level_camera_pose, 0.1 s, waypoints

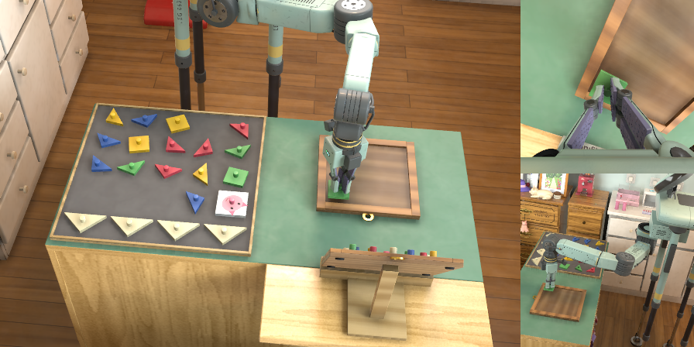R 217 1229 1063, 0 100 1, 92 0 39, 10. Base. Camera 2022, 2 75 66, 100 -3 0
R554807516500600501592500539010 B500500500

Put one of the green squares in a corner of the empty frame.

R554809516500600500593500538000
